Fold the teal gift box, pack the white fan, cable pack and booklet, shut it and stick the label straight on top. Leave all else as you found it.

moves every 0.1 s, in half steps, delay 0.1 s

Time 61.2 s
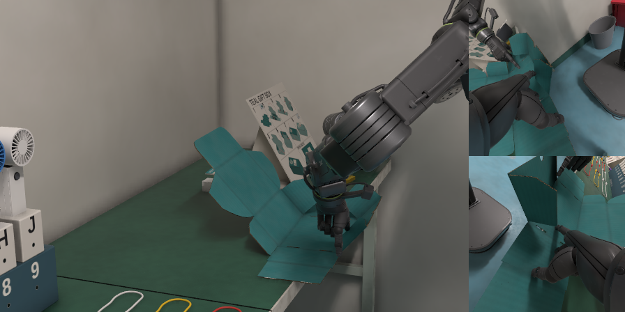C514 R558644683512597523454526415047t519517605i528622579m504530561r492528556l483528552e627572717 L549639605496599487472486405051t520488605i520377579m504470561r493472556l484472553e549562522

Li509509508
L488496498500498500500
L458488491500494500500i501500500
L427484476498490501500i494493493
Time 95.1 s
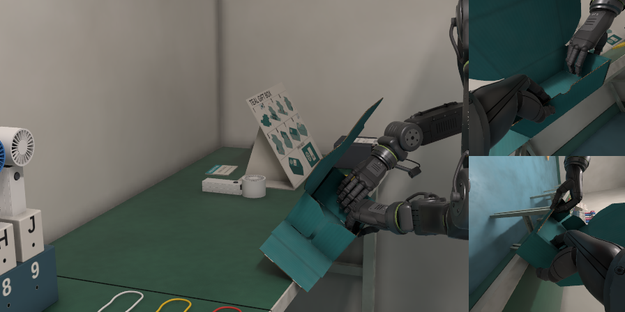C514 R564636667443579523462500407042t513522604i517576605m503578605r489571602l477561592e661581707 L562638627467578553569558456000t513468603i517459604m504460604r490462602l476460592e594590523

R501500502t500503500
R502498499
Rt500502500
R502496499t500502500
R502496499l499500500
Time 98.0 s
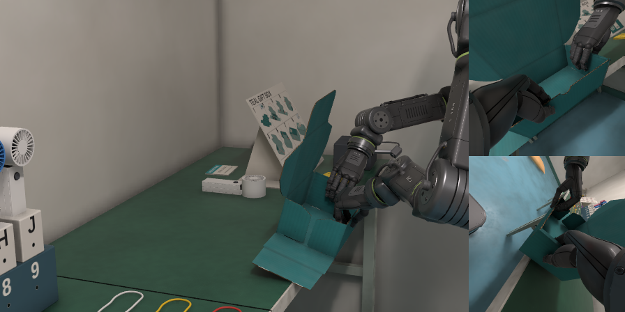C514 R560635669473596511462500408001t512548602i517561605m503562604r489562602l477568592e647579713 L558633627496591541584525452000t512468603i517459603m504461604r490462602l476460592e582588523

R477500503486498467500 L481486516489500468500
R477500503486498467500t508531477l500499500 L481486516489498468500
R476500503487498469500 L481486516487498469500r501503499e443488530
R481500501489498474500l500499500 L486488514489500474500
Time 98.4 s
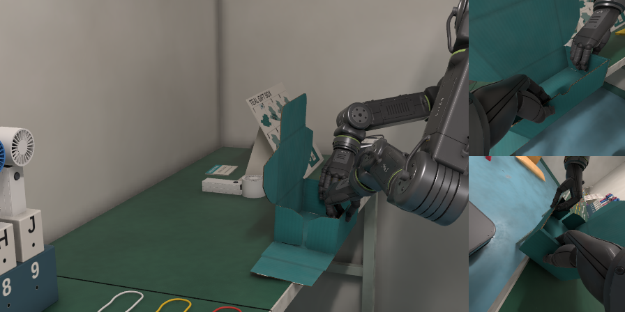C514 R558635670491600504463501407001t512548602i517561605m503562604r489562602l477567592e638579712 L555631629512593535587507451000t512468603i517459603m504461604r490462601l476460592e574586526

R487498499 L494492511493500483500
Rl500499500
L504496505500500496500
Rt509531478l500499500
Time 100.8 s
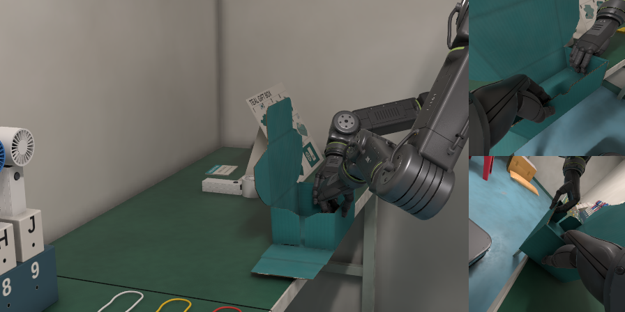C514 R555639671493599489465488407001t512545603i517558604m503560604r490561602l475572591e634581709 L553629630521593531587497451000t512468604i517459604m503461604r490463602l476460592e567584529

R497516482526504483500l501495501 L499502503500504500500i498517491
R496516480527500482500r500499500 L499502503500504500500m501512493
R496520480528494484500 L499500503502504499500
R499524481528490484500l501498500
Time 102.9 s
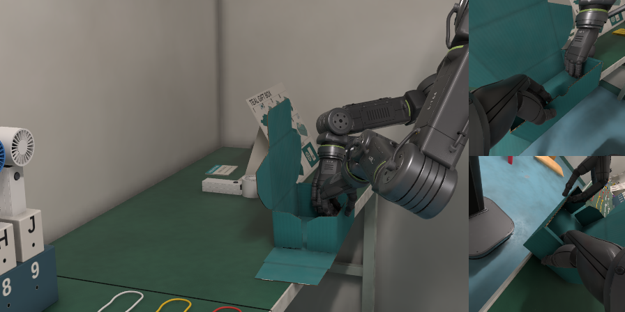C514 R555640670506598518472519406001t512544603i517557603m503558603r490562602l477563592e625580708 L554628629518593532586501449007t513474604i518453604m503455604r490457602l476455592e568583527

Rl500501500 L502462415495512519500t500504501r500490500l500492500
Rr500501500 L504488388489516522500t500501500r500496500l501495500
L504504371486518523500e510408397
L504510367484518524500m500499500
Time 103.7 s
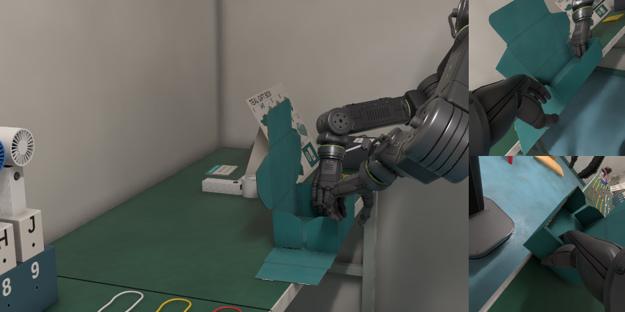C514 R555640670506598518472519406001t512544603i517557603m503558603r490561602l477563592e625580708 L555622598500598521576514436030t513482604i517439605m503439605r490440603l477438592e571560501

L499502487
hold
Rr500499500l500499500
hold
hold
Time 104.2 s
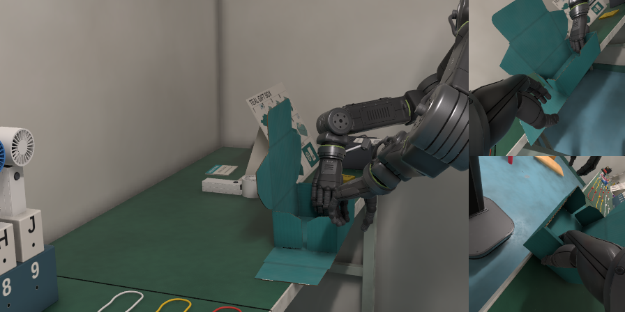C514 R555640670506598518472519406001t512544603i517557603m503558603r490561602l476563592e625580708 L555623594499598519574514434030t513482604i517439605m503439605r490440603l477438592e572557499

Rr500501500l501501500
L496502495
hold
Rr500499500l500499500
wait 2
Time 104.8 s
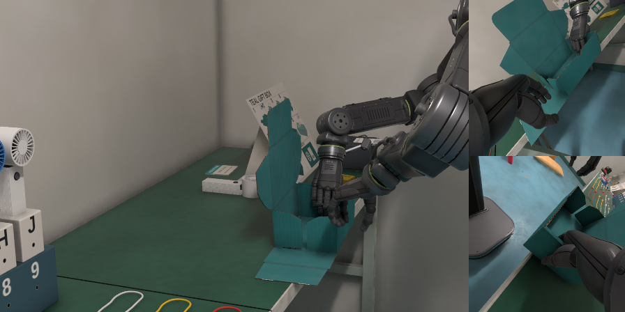C514 R555640670506598518472519406001t512544603i517557603m503558603r490561602l477563592e625580708 L555623594499598519574514434030t513482604i517439605m503439605r490440603l477438592e572556498

Rr500501500
Lt500507501i500491500m500496500r500498500
Lt500523500i500474497m500483500r499489500l500495499
Lt500538492i500460489m500468495r499475498l498483497
Rr500498500 Lt500538486i500463486m500458487r500460490l497472491
Lt499527486i500476487m500470488r500463486l498466481
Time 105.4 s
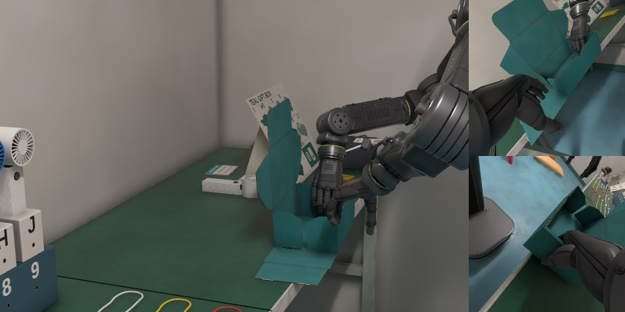C514 R555640670506598518472519406001t512544603i517557603m503558603r490562602l477563592e625580708 L555623594499598519574514434073t513504604i517414603m503422605r489428603l476431591e572556498

Lt500513491l499477484
Rr500503500 Lm500493495r500489493l501489490
Lt501502497l500495494
Lt500501498
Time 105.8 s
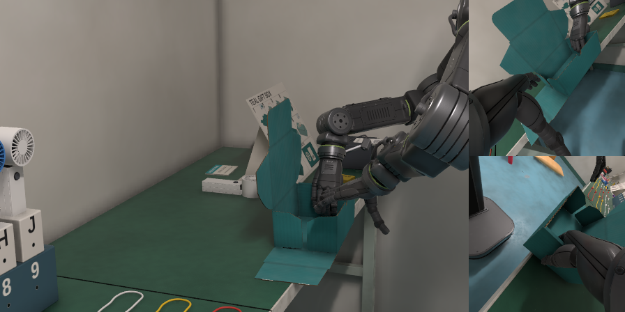C514 R555640670506598518472519406001t512544603i517557603m503558603r490560602l477563592e625580708 L555623594499598519574514434080t512531591i517390590m503392593r489391589l474398574e572556498

Rr500496499 Ll500497497e520512496
Le541522494
Le560532493
Rr500503501 Le571538495
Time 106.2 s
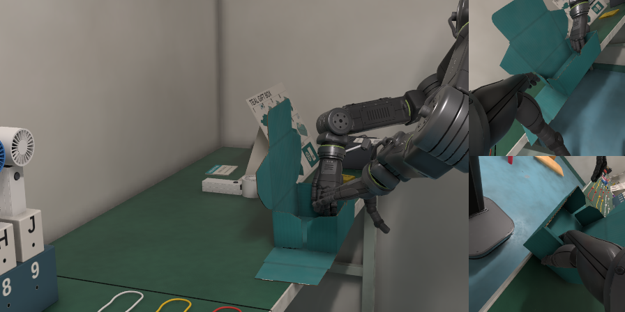C514 R555640670506598518472519406001t512544603i517557603m503558603r490559601l477563592e625580708 L555623594499598519574514434080t512531589i517390590m503389591r489389588l474394569e574558498

Le579544498
L498502496501500502500e588546503
Rr500499500 Le594550509
Le602552517
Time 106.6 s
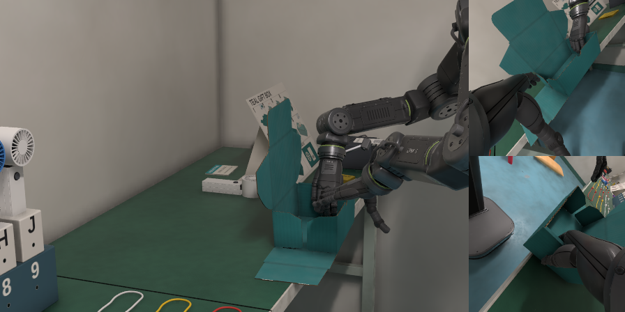C514 R555640670506598518472519406001t512544603i517557603m503558603r490562602l477563592e625580708 L555623594499598520574514434080t512531589i517390590m503389591r489389588l474395570e586564498

Le608554527
Rr500501500 Le611556539
Le613556549
Le614554562
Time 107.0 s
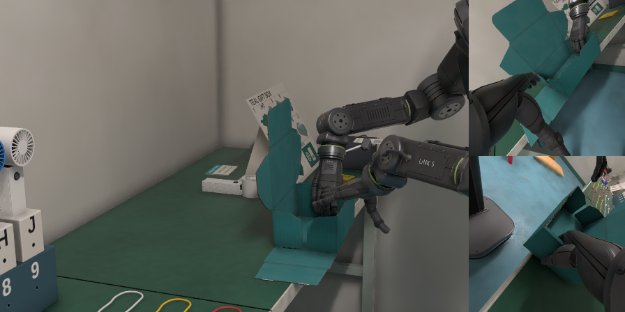C514 R555640670506598518472519406001t512544603i517557603m503558603r490561602l477563592e625580708 L555623594499598520574514434080t512531589i517390590m503389591r489389588l474395570e602572501

Rr500499500 Le614552574
L499506487e608542575
L502528458498502505500e584504531
Rr500501500 L506552424496506510500
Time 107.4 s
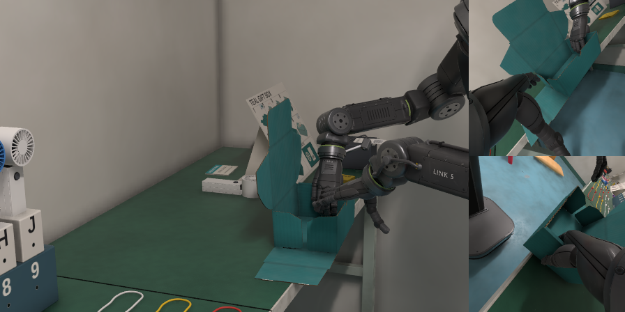C514 R555640670506598518472519406001t512544603i517557603m503558603r490561602l477563592e625580708 L555623594499598520574514434080t512531589i517390590m503389591r489389588l474395570e619581511

L508572397495508515500
L509578384493508516500
L510580381493508516500
Rr500498500 L509584389495508515500
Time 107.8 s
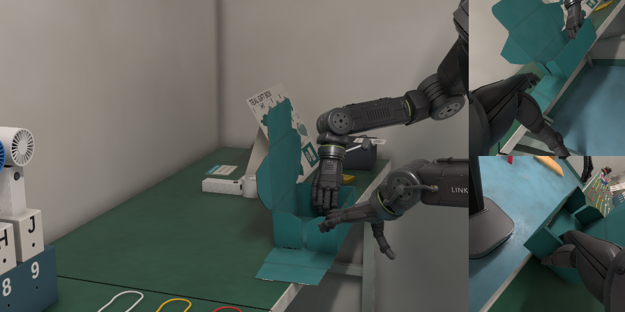C514 R555640670506598518472519406001t512544603i517557603m503558603r490562602l477563592e624581708 L556632580493598518570517431080t512531589i517390590m503389591r489389588l474395570e625573506

L507594411497506514500
L500604437501504513500
Rr500502500 L490604470505502511500
L477594496506502509500
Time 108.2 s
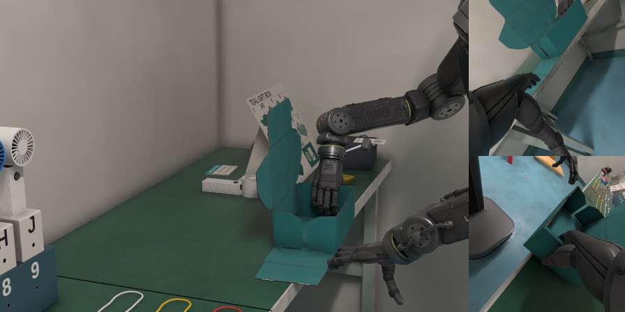C514 R555640670505598518472519406001t512544603i517557603m503558603r490560602l477563592e625581708 L558647566486598517566522428080t512531589i517390590m503389591r489389588l474395570e619565498

L457566515
Rr500499500 L443528523501504502500
Rr500497499 L447474513494514496500
L459432499488528492500
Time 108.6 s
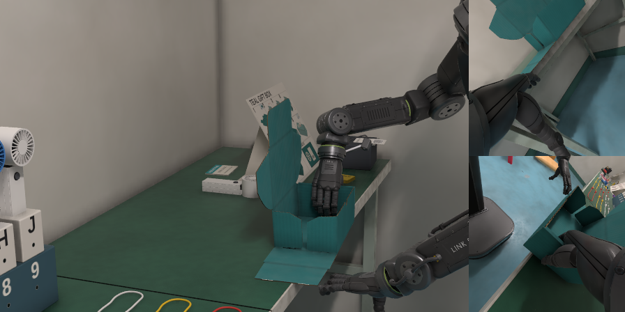C514 R555640670506598518472519406001t512544603i517557603m503558603r490562602l477563592e625581708 L552658567482596520564526428080t512531589i517390590m503389591r489389588l474395570e610572501

Rr500501500 L468410496485540489500
L471406499483544490500
L470410506481546490500
Rr500499500 L469414508481548490500
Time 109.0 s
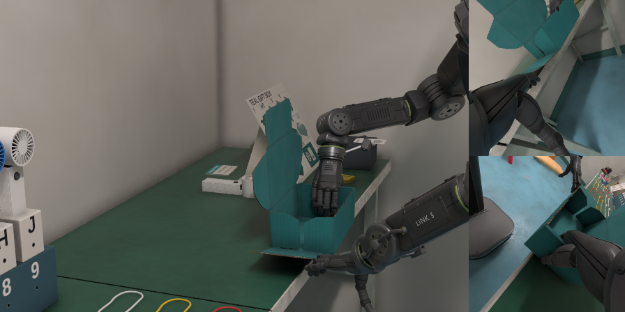C514 R555640669506598518472519406001t512545603i517559603m503559603r490561602l477563592e624581708 L546647567489598515551518416080t512531589i517390590m503390591r489389588l474395570e594560494

L468418506479546491500e378392502
L467420505479546491500m500499499e418418505
Rr500501500 L470424521486546493500
L470428543494550496500
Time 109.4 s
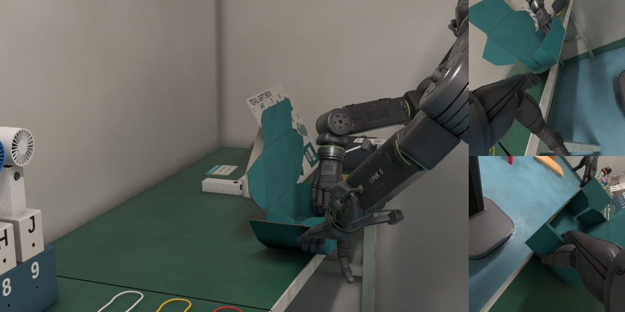C514 R555640669506598518472519406001t513546602i517560604m503560603r490560602l477563592e624581708 L541634568496600505528506404080t512531589i517390590m504390591r489389588l474395570e573544493

L469430556501552497500
Rr500499500 L468436565504552498500
L474446580512548497500m499499500
L482458594518542497500
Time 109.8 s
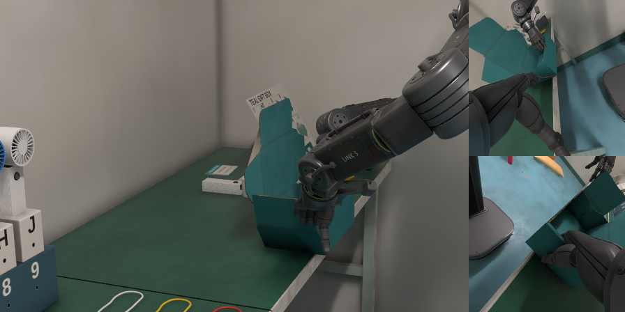C514 R555640668506598518472519406001t513547602i517560604m503560603r490561602l477563592e624581708 L536623575499600503502503400080t512531589i517390590m504389590r489389588l474395570e569545495

L489470606526536496500
Rr500502500 L493478604528530495500
L497486577522520495500
L498492544m500501500
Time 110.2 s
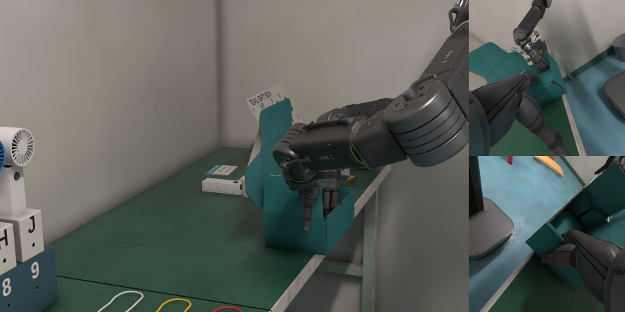C514 R555640668506598518472519406001t513547602i517561604m503560603r490561602l477563592e624581708 L533618590503599515481515403080t512531589i517390590m503389591r489389588l474395570e564557503

Rr500497500
Rt506532476r500495499
Rr500498500 Li501499500
Rr500503500 L501500502
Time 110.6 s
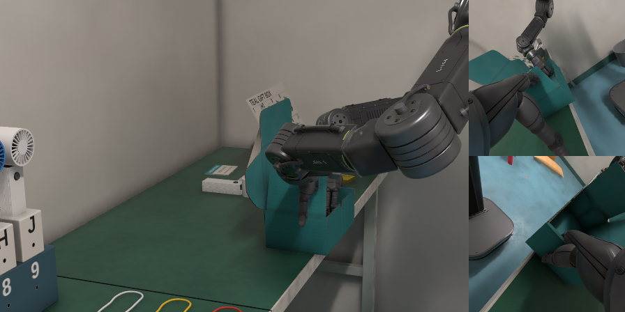C514 R555640668506598518472519406001t513547602i517561604m503560603r490560602l477563592e624581708 L533617596505598520476520405080t512531589i517390590m503390591r489389588l474395570e563561507

L500500504504500498500t500497503i500503503m500503503r500504503l501503504
L495502515512506497500t500491507i500509507m500509507r500510507l502507508
Rr500496500 L490506523521512494500t500489509i500514510m500512509r500512509l502510510
L487508531527516491500t500491507i500514509m500512508r500512508l501511510
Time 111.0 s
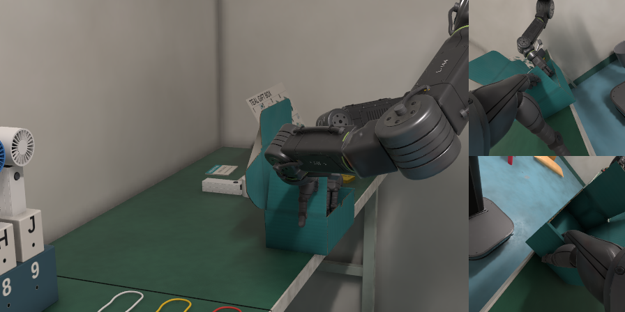C514 R555640668506598518472519406001t513548602i517561604m503561603r490562602l477563592e624581708 L533617597506597522476522406080t512528592i518393593m503393594r489393591l475398573e563562507

L484508535530518490500t500494504i500513508m500512508r500512507l500511509
Rr500503500 L485508538530518490500t500496502i500512505m500512505r500512505l500510507
L485508538530516490500t500495502i500512503m500512503r500511503l501510506
L496506538523512493500t500494503i500510501m500511501r500510501l501509505
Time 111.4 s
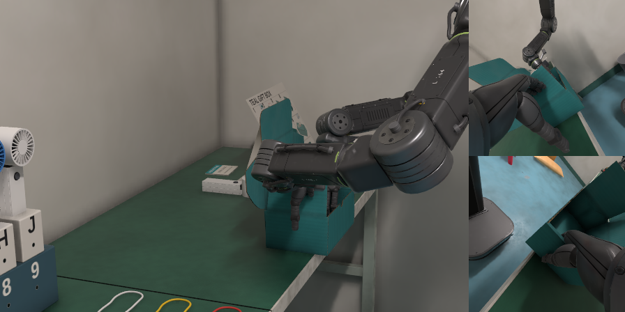C514 R555640668506598518472519406001t513548602i517561604m503561603r490560602l477563592e624581708 L530618602513592536469538413080t512518599i518411604m503409604r489409601l476411585e562569514

Rr500498500 L504504537t500492504i500507501l501507503
Rr500495499 L511502537507502497500t500492503i500505500m500505500r500505500
L514504535506500498500t500489502m500504500r500505500l500502501
Rr500502500 L516506534t500490501
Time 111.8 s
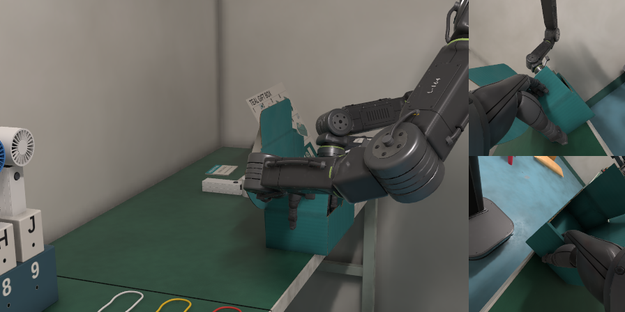C514 R555640668506598518472519406001t513548602i517561604m503561603r490560602l477563592e624581708 L530619608518588544466548419075t512510603i518423606m503421605r489419602l477421590e561574520

L516508534e496508517
L515510533498500501500i500499500
Rr500498500 L515512531t500497500i500498500
Rr500496500 L512514530496500502500
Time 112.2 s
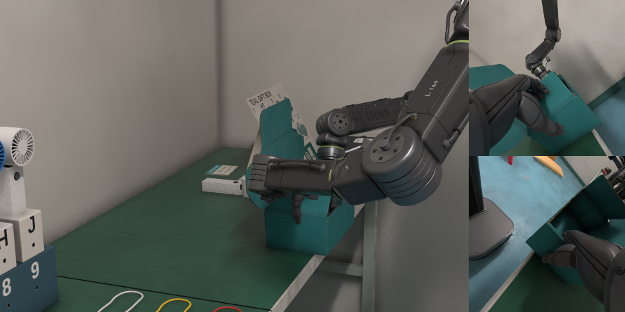C514 R555640668506598518472519406001t513548602i517561604m503561603r490562602l477563592e624581708 L533620614519587545466549420063t512500604i518424605m503424605r490423602l477422591e561576523

L511514528494500502500m500498500
Rr500503500 L508516525489500505500
L505520522483500507500
L501520519480500510500
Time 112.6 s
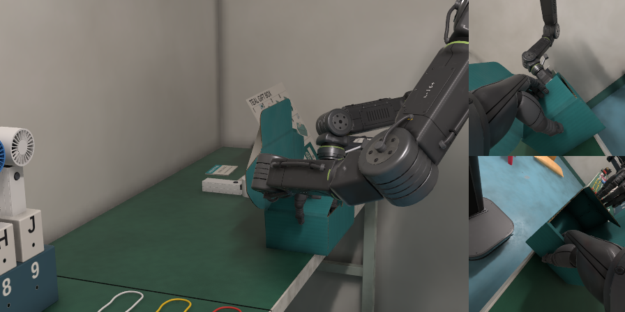C514 R555640668506598518472519406001t513548602i517561604m503561603r489560602l477563592e624581708 L534622618518589543466547418062t512498604i518423605m503423605r490423602l477422591e560577525

Rr500496499 L497520519480500510500m500499501
L496520517480500510500
L498520516480500508500
Rr500500501 L498514512485500506500m500501500
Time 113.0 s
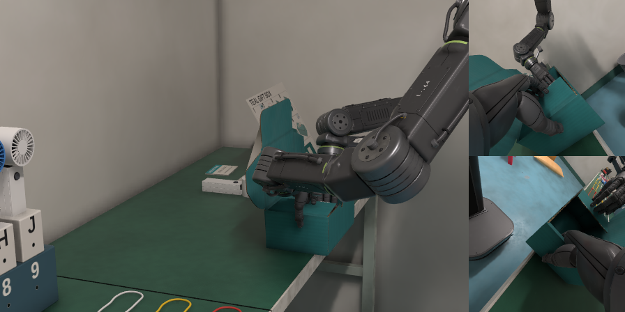C514 R555640668506598518472519406001t513548602i517562604m503561603r489560601l477563592e624581708 L534626620514593533463536414063t512498604i518423605m503422606r490423602l477422591e558577528

hold
hold
Rr500502500 Lm500501500
Lm500502500
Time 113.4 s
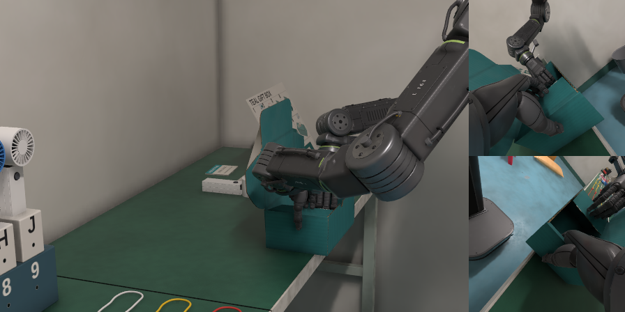C514 R555640668506598518472519406001t513548602i517562604m503561603r489561602l477563592e624581708 L533627622512596527463529412063t512498604i518423605m503422605r490423602l477422591e556576530

hold
Rr500498500
Rr500496499
Rr500498500 L502500504
Rr500502500 L504500505
hold
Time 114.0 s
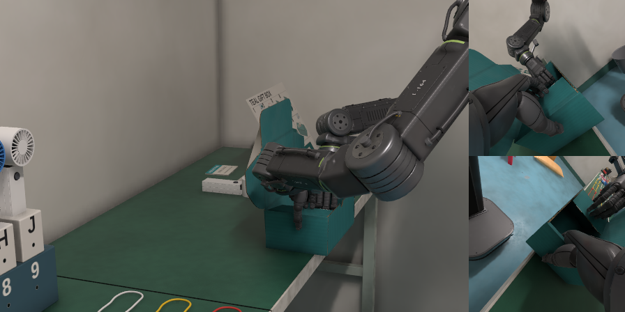C514 R555640668506598518472519406001t513548602i517562604m503561603r489560602l477563592e624581708 L533627622511596527463529412063t512499604i518423605m503423605r490423602l477422591e556576530

Lt501498501
Rr500497500 L501500502
Rr500495499
Rr500498500 Lt501496500
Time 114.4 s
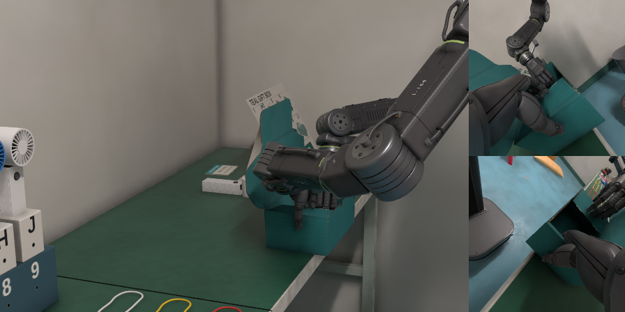C514 R555640668506598518472519406001t513548602i517562604m503561603r489561602l477563592e624581708 L534627622511596527463529412064t513500605i518423605m503424605r490423602l477422591e556576530

Rr500503500 Lt500495500i500503500m500501499r500505500l500504501
L501504502496500502500t500483500i499509500m500505499r500506500l500506501
Rr500501500 L500508500489500505500t501468497i499517500m500509499
Rr501495499 L500512500482500509500t503456491i499522498m500512499
L502514504479500511500t503458490m500508499
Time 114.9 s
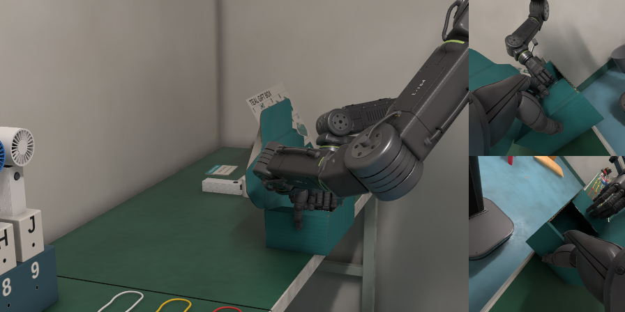C514 R555640668506598518472519406001t513548602i517562604m503561603r489563602l477563592e624581708 L533628621510596525462527411053t512495605i517431605m504429604r490428602l477428592e556576530

Rr500498500 L505514507478500509500t504456484i500518495m500513498r500504500l500503500
Rr500503501 L506514510480500508500t505457482i500516494m500513497r500510500l500508500
L506514510481500508500i500514495m500511498r500514500l500513500
L508514510485500506500i500509497
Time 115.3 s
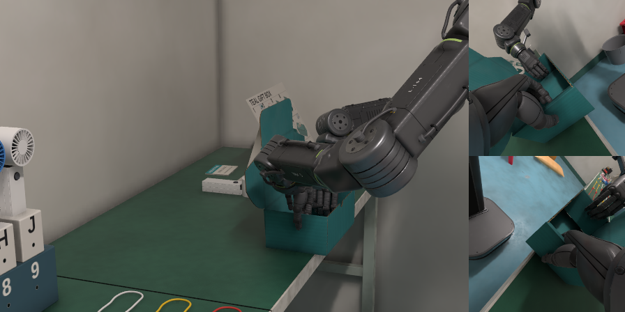C514 R555640668506598518472519406001t514548602i517561604m503561603r490560602l477563592e625581708 L532630619505599513462514409022t512482604i517450602m504444602r490433602l477432592e553574531

Rt506532476r500499500 L507514508487500505500t505465484i500506498
L507514508489500505500
R504514498502500499500 L507516506491502504500
Rr500501500 L507518506493502503500t505469486
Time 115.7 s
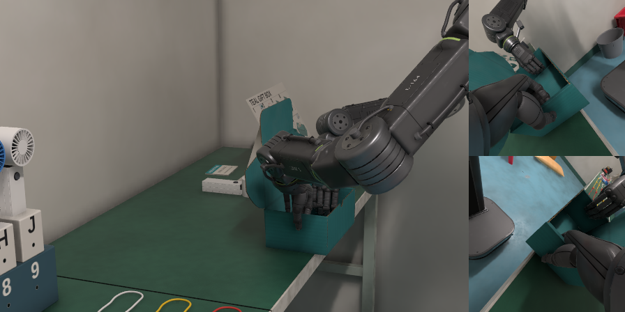C514 R555640668506598518472519406001t514548602i517561604m503561603r490561602l477563592e625581708 L532631618501600504462504408011t512476602i517455601m504449601r490443602l477442592e552574532

L504520505494502500500t505470487
L503520503t505471487
Rr500499500 L504522500
L504524498
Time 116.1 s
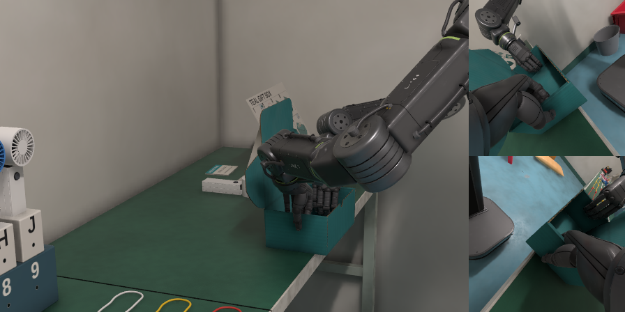C514 R555640668506598518472519406001t514548602i517561604m503561604r490562602l477563592e625581708 L532632618499600500461500408009t512473601i517453601m504449601r490443602l477442592e551573533

L503526497
Rr500501500 L500528496
L500528496
L500528496
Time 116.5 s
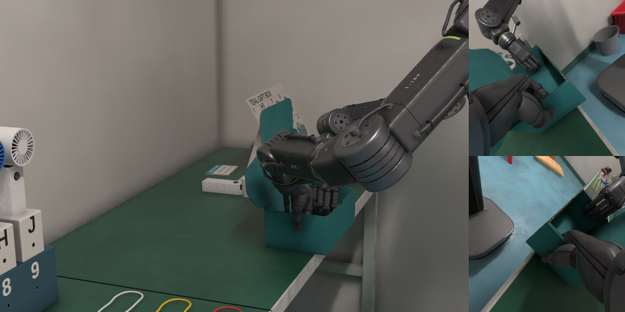C514 R555640668505598518472519406001t513548602i517562604m503561604r490561602l477563592e625581708 L531632617500600501461500408009t512471601i517451602m504449602r490443602l477442592e551573532

Rr500499500 Lt504476489
L503526497
L503524497
Rr500501500 L503522497
hold
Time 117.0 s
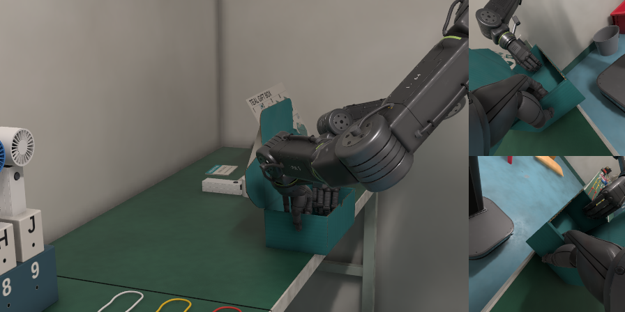C514 R555640669505598518472519406001t513548602i517562604m503561604r490561602l477563592e625581708 L531632617500600501461501408009t512469600i517448602m503447602r490443602l477442592e552573532

L503520497
Rr500499500
L502520499t505475488i500513496m500505500
Lt505473486i500517495m500509499r500506500l500506500
Rr500501500
hold
L503522497t505472485r501506498
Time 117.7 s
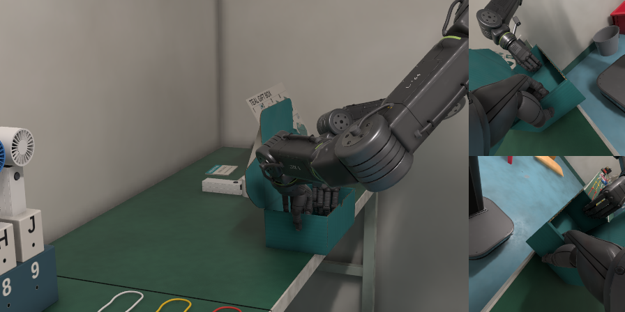C514 R555640669505598518472519406001t513548602i517562604m503561604r490561602l477563592e625581708 L531632617500600501461501408008t512469601i519449603m503448603r489447602l477446592e552573532

Rr500499500
hold
L502520495
Rr500501500 L502518495
hold
L503516497
Rr500499500
hold
L502516495498500501500
Rr500501500
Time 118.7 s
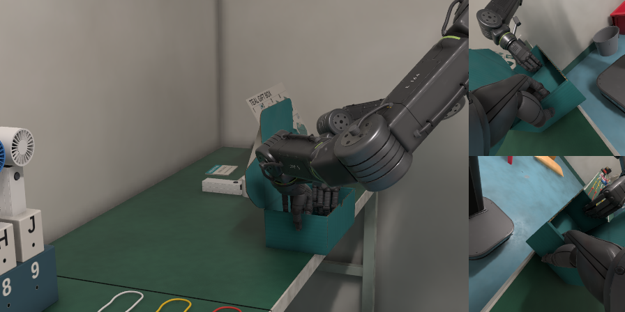C514 R555640669505598518472519406001t513548602i517562604m503561604r490561602l477563592e625581708 L531632617500600501461501408008t513470601i519449603m503448604r490448602l477448592e552573532

hold
hold
Rr500499500
L503514497
hold
Rr500501500 L503512497
hold
hold
Rr500499500 L503510497
hold
L503508497
Rr500501500 L503506497
hold
hold
Rr500499500
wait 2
Rr500501500 L502506495504500498500
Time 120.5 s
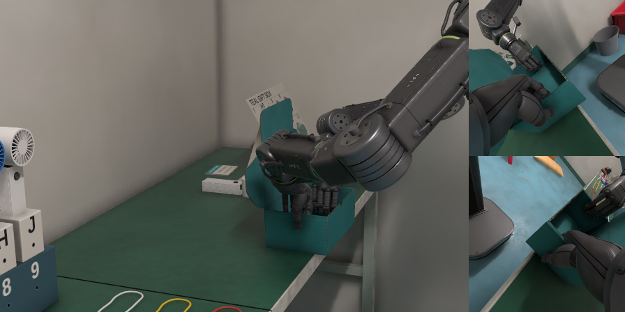C514 R555640669506598518472519406001t514548602i517562604m503561604r490561602l477563592e625581708 L531631617500600501461500408008t513470601i519449604m503448604r490448602l477448592e552573531

L501504493509500496500
L501502493514500492500
L501500493516500491500
Rr500498499 L501498493516500491500
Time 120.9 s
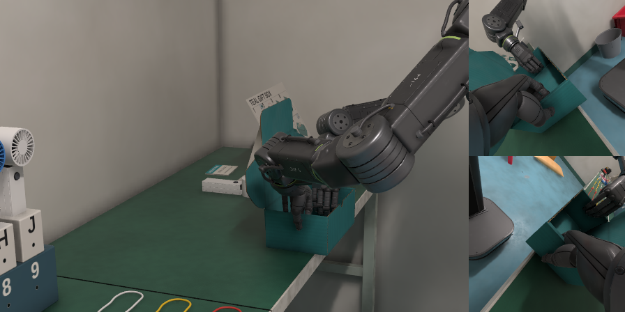C514 R555640668506598518472519406001t514548602i517562604m503561604r490562602l477563592e625581708 L531631617502600506461506408008t513469601i519449604m503448604r490448602l477448592e552573530

L500496494517500493500
Lt504469483i497520491m501511495l500504500
hold
hold
